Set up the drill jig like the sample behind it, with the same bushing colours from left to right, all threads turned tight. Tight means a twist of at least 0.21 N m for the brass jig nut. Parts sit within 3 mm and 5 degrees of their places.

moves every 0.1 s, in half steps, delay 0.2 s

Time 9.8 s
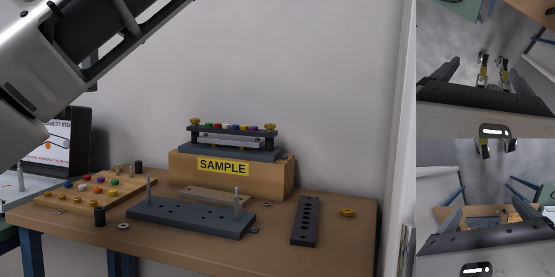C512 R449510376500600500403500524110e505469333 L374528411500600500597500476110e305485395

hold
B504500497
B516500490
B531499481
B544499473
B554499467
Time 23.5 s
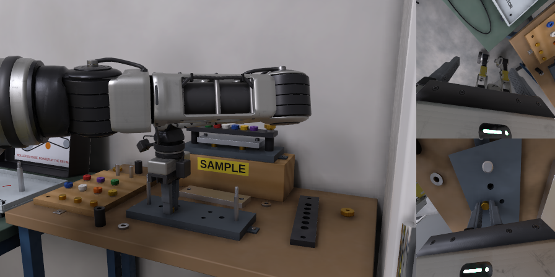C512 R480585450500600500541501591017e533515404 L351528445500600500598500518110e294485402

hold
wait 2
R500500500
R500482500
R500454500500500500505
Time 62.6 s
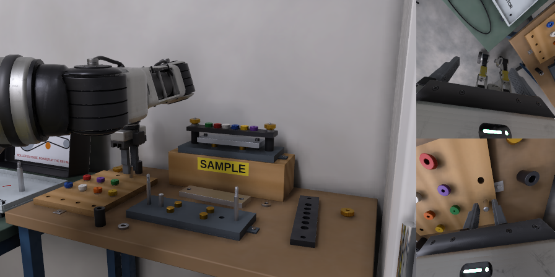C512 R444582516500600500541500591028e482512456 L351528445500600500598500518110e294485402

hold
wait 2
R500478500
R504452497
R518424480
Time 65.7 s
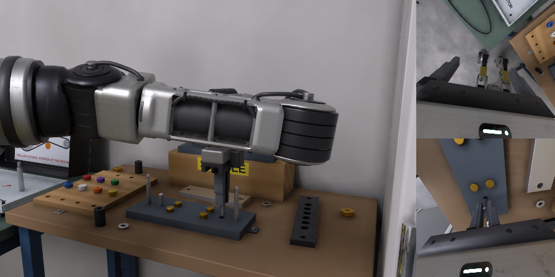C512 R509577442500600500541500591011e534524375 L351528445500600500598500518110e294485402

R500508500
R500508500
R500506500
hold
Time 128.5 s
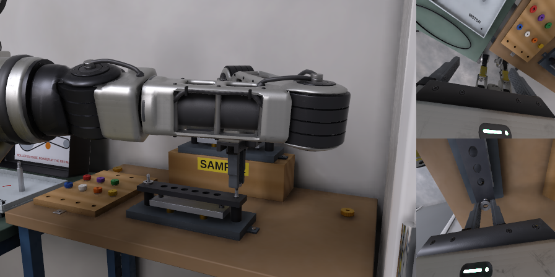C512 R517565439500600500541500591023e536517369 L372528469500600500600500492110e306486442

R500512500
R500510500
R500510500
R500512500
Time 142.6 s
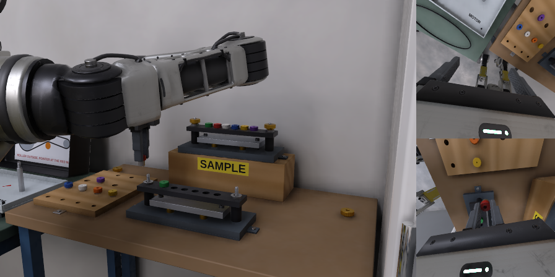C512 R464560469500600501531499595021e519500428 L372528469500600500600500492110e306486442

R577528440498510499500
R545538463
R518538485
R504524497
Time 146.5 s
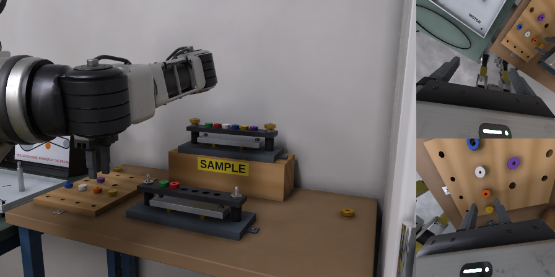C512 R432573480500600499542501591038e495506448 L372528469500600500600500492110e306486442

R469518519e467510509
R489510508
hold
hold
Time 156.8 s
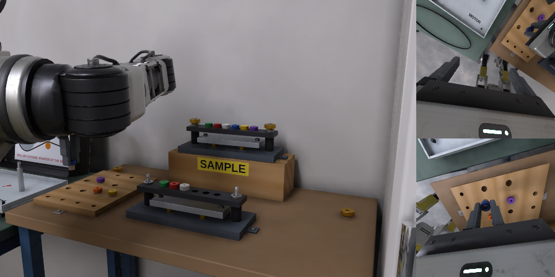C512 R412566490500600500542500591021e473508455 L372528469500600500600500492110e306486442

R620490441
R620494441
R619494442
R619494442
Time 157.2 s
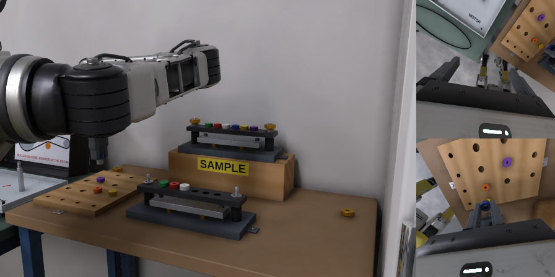C512 R436561478499600501542500591021e497503447 L372528469500600500600500492110e306485442

R620494441
R620494441e586502394
R620492441
R620494441
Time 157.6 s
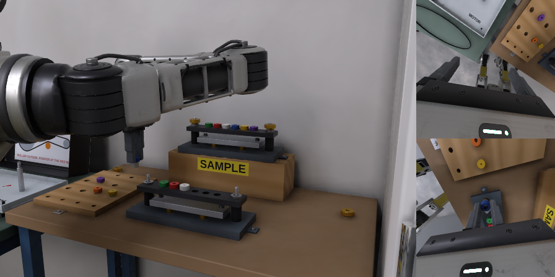C512 R461560466499600500542500591021e519504429 L372528469500600500600500492110e306485442

R616498443
R605514451
R587532459
R553542475
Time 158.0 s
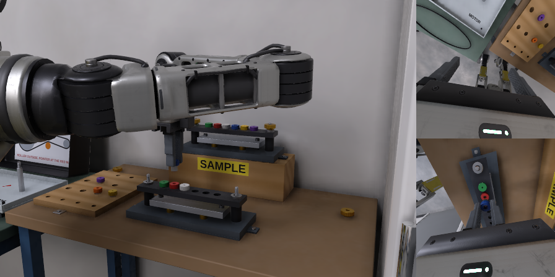C512 R485559453499600500542500591021e534507403 L372528468500600500600500492110e306486442

R519540490
R503526499
hold
hold
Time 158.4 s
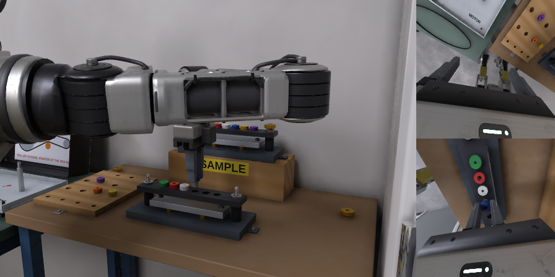C512 R495566449500600500542500591021e537512390 L372528468500600500600500492110e306486442

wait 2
R501502498
R501506498
R500510500
R500510500
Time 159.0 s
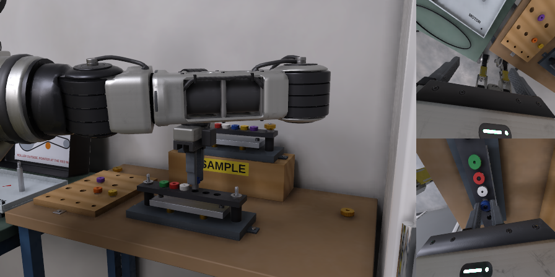C512 R495567449500600500542500591021e537512390 L372528469500600500600500492110e306486442

R500510500
R500512500
R500512500501500498500
R500512500
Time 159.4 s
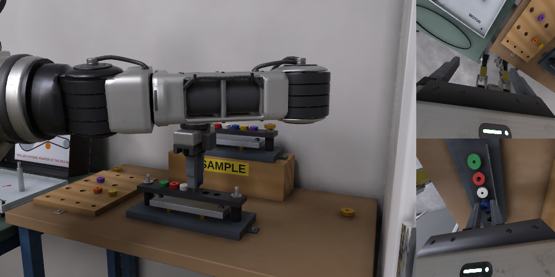C512 R495569449500600500542500591021e537512390 L372528469500600500600500492110e306486442

R500512500
R502508501
hold
R500502500
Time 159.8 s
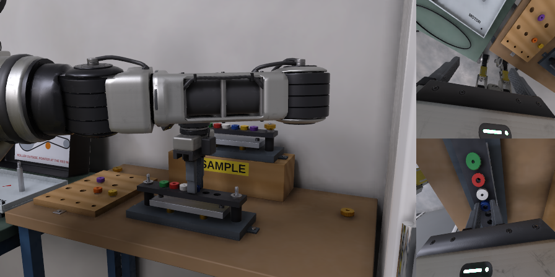C512 R495572449500600500542499591021e537513390 L372528469500600500600500492110e306486442

hold
R500502500500500500513
hold
hold
R497486501
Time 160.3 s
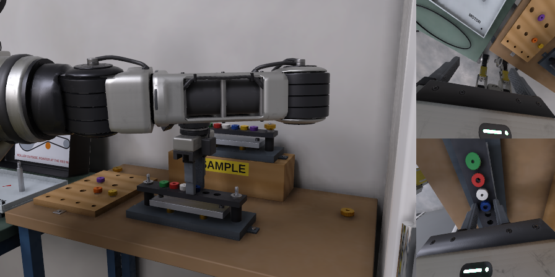C512 R495572449500600500542500591034e537513390 L372528469500600500600500492110e306486442

R494464503500500500504
R467454518
R429460538e481474583
R400474552e470470612
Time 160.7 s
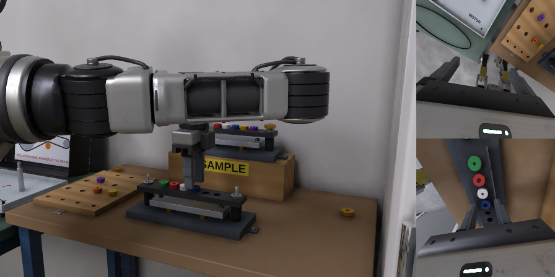C512 R494567449500600500542500591038e537512391 L372528468500600500600500492110e306486442

R388490557e452472624
R386500558
R387502559
R386504558
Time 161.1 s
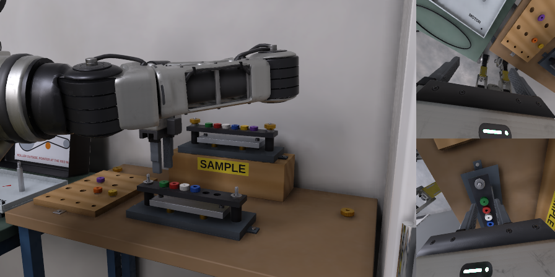C512 R472563460501600500542500591038e530507412 L372528468500600500600500492110e306485442

R387508556
R404528550
R429558538
R458570522
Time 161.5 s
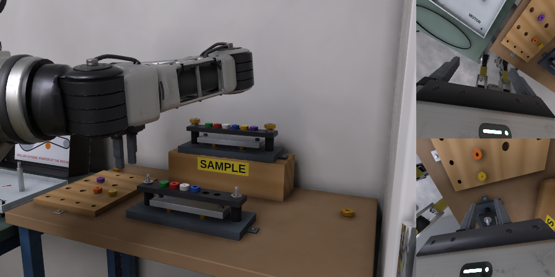C512 R451564471501600500542500591038e513505435 L372528469500600500600500492110e306486442

R483560511e483524514
R495538504e499512502
Re500502500
hold
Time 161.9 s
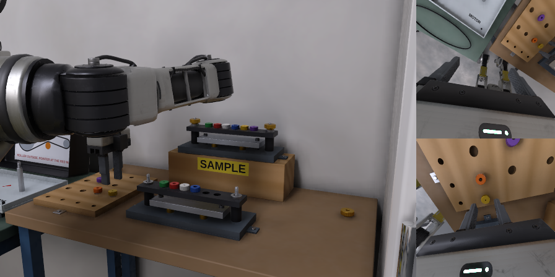C512 R441576477501600500542500591038e503510444 L372528469500600500600500492110e306485442

hold
hold
hold
R503514499
R503526499
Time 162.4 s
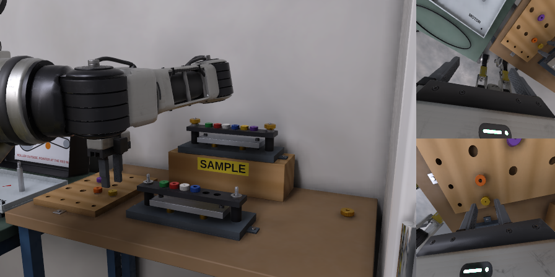C512 R440578477500600500542500591038e503511444 L372528469500600500600500492110e306486442

R500530500
R499526502
R500518500
hold
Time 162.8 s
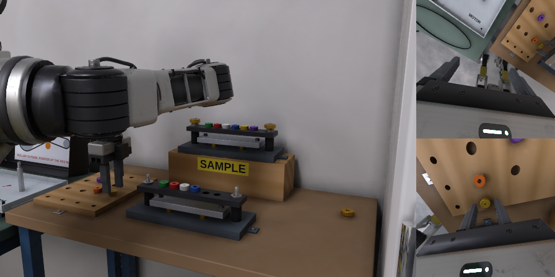C512 R441582477500600500542500591038e503513444 L372528469500600500600500492110e306486442

hold
R500500500500500500462
hold
hold
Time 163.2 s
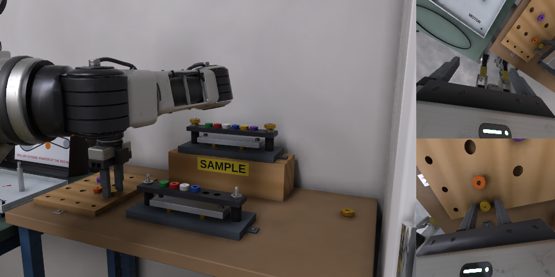C512 R441585477500600500542500591038e503514444 L372528469500600500600500492110e306486442

hold
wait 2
R500476500
R504446497
R516412493
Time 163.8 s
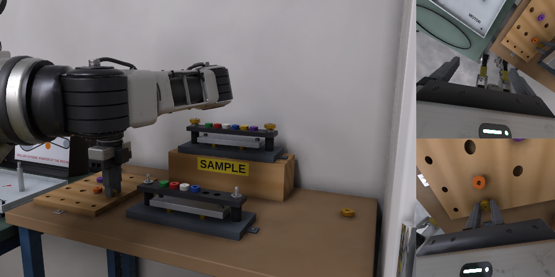C512 R441585477500600500542500591021e503514444 L372528469500600500600500492110e306486442

R533396482
R567414466
R596444450
R612470443
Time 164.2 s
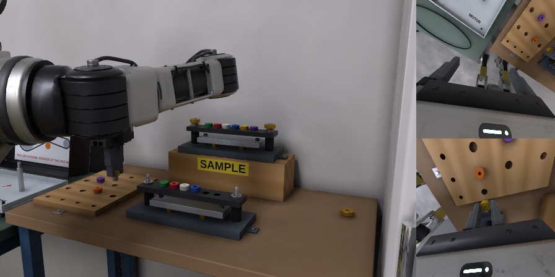C512 R444568475500600501542499591021e507507441 L372528469500600500600500492110e306486442

R615480440e585500392
R618484440e573506385
R618484440e564512376
R617486441
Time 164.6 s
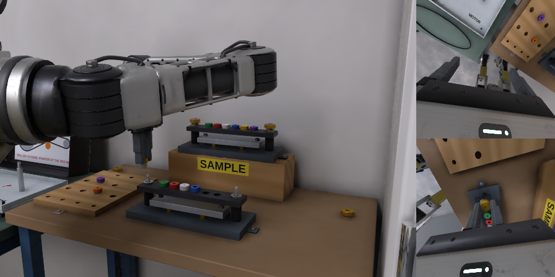C512 R466559464500600501542499591021e525505421 L372528469500600500600500492110e306486442

R614490442
R596520450
R573548463
R543554480
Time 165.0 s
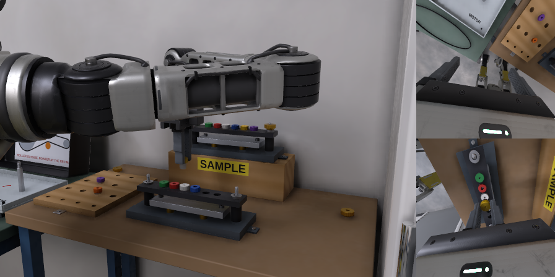C512 R491556451500600501542500591021e536508395 L372528468500600500600500492110e306485442

R517544494
R503524499
hold
R500500500
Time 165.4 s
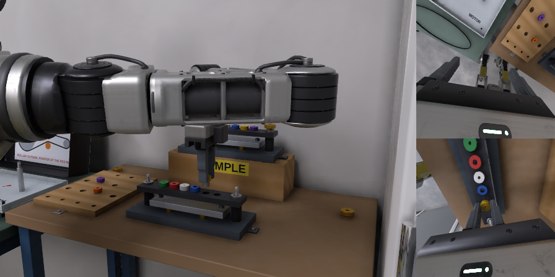C512 R501566446500600500542500591021e537512384 L372528468500600500600500492110e306485442

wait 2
R500502500
R500506500
R500510500
R500510500
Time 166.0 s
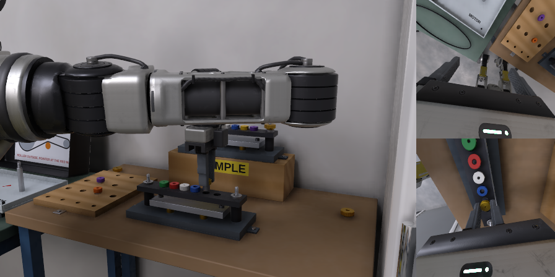C512 R501567446500600500542500591021e537512384 L372528469500600500600500492110e306485442

R500510500
R500512500
R500514500
R500512500
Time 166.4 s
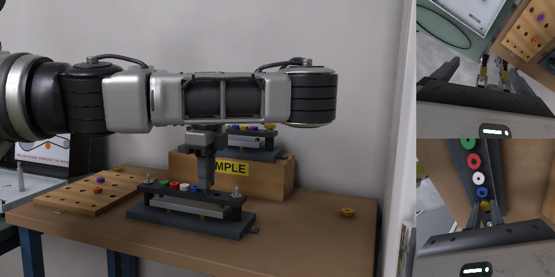C512 R501569446500600500542500591021e537513384 L372528468500600500600500492110e306485442

R500512500
R500510500
hold
hold
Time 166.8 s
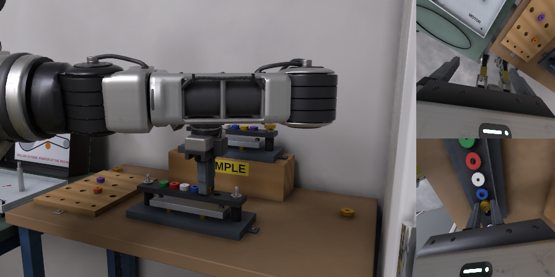C512 R501572446500600500542500591021e537513384 L372528469500600500600500492110e306485442

R500500500
hold
hold
hold
R500500500500500500513
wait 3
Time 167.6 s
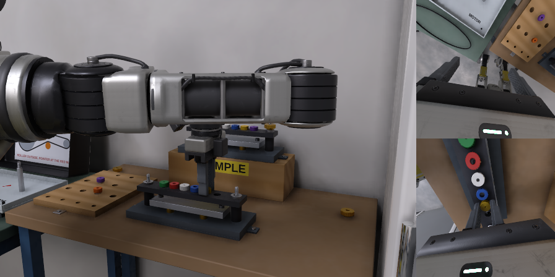C512 R501572446500600500542500591032e537513384 L372528469500600500600500492110e306485442

R500492500
R499470502
R488448509500500500504
R460436531
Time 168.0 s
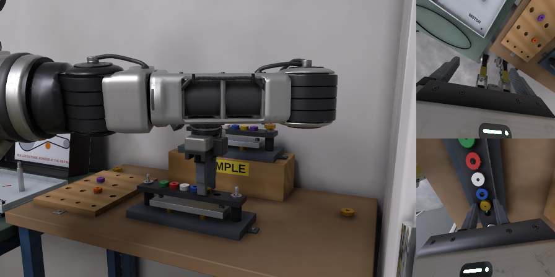C512 R501571446500600500542500591034e537513384 L372528469500600500600500492110e306485442

R432444552
R412478568
R401510575
R395522579e448484627
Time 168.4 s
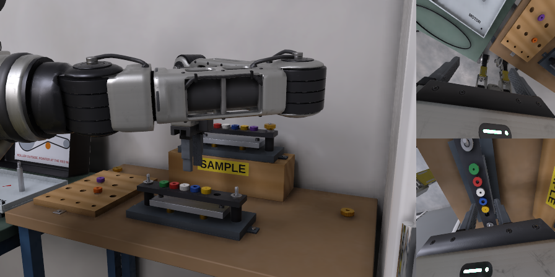C512 R493560452500600500542500591038e536510394 L372528468500600500600500492110e306485442

R394524580
R395522581502500501500
R395524579
R394524580
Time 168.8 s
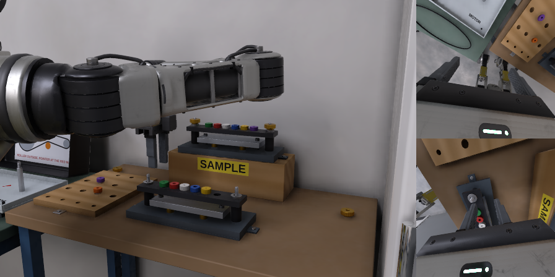C512 R469563470501600499542500591038e525507421 L372528469500600500600500492110e306485442

R395524581
R395524581
R399526579
R404530575
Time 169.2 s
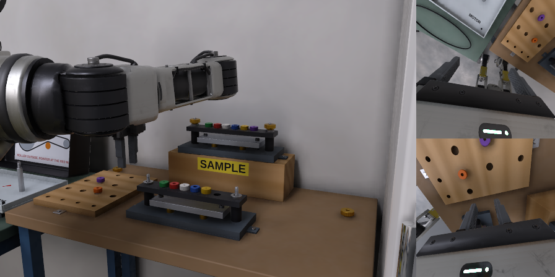C512 R446568487501600499542500591038e506509442 L372528469500600500600500492110e306485442

R418532565
R448536544
R476534523
R494522510
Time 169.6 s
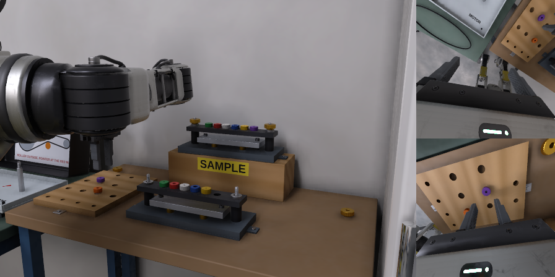C512 R429574500500600499542501591038e482513453 L372528469500600500600500492110e306485442

hold
hold
hold
hold
R500512500
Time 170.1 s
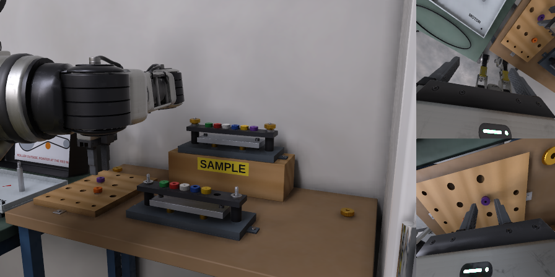C512 R425578503500600500542500591038e477515454 L372528469500600500600500492110e306485442

R500526500
R500530500
R500526500
R500516500
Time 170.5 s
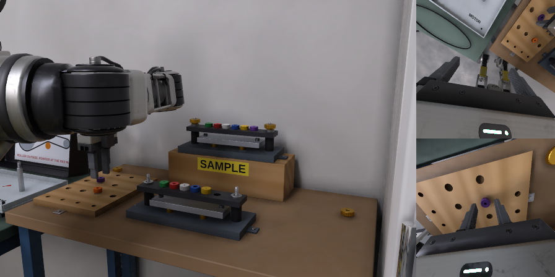C512 R425582503500600500542500591038e477517454 L372528469500600500600500492110e306485442

R500508500
hold
hold
R500500500500500500462
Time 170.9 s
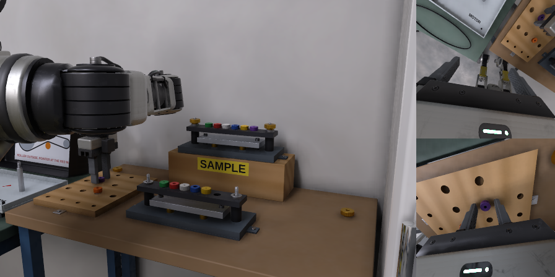C512 R425584503500600500542500591038e477519454 L372528469500600500600500492110e306485442

hold
hold
hold
hold
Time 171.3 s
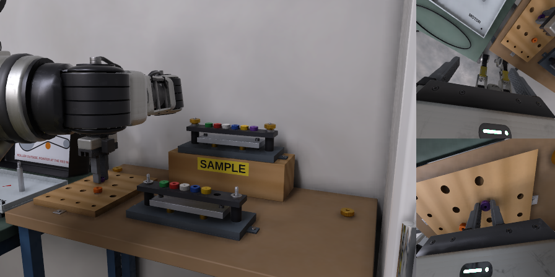C512 R425585503500600500542500591021e477519454 L372528469500600500600500492110e306485442

hold
R500474500
R505446496
R523418483e538450494 Le500498500
R546410466
R576432446
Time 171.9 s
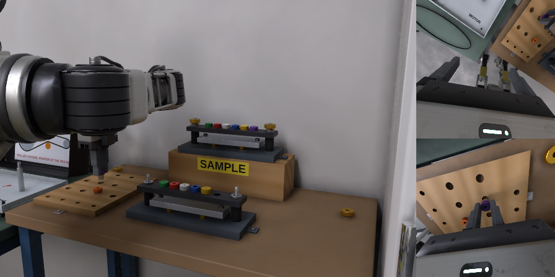C512 R426577503500600500542500591021e478516454 L372528469500600500600500492110e306485442

R596466430
R607484422
R608488420
R606488420
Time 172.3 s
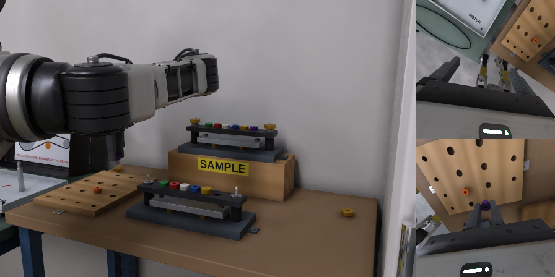C512 R443565491500600501542499591021e496507448 L372528469500600500600500492110e306485442

R606488420
R607488422
R607488422
R608488420
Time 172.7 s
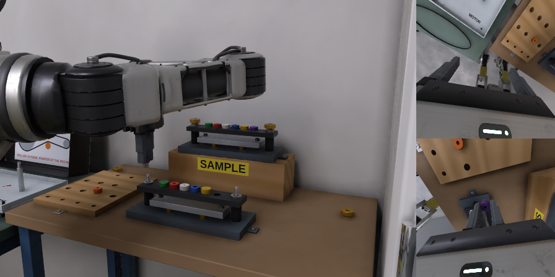C512 R465562474500600501542499591021e519507430 L372528469500600500600500492110e306485442

R608490420
R608490420
R606492424
R595508432
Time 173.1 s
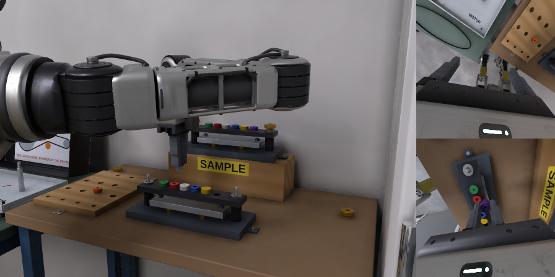C512 R488560457500600501542499591021e533509405 L372528469500600500600500492110e306485442

R579528443
R547540464
R518538487
R503524499
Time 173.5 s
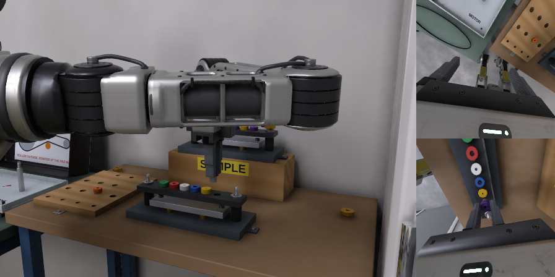C512 R506563444500600500542500591021e537512381 L372528468500600500600500492110e306485442

hold
hold
R500500500
hold
R501502498
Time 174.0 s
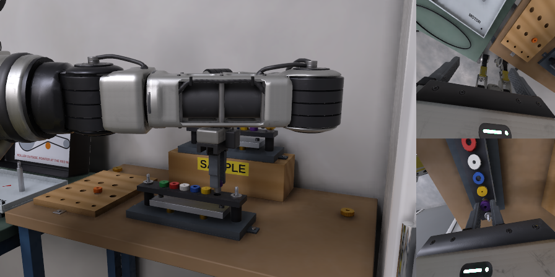C512 R507567443500600500542500591021e537513378 L372528469500600500600500492110e306485442

R501506498
R500508500
R500510500
R500512500
R500512500
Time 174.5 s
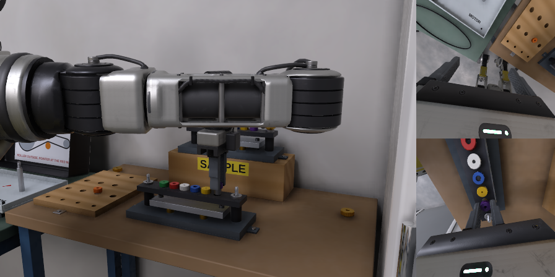C512 R507568443500600500542500591021e537513378 L372528469500600500600500492110e306485442

R502514501
R500512500
R502512501
R500510500
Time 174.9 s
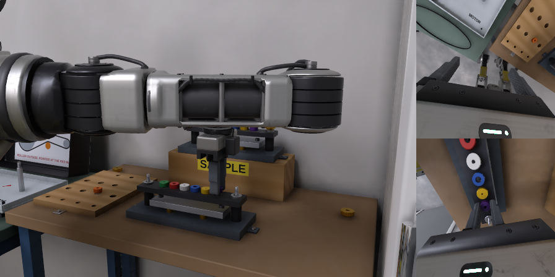C512 R507571443500600500542500591021e537513378 L372528469500600500600500492110e306485442

hold
hold
R500500500
hold
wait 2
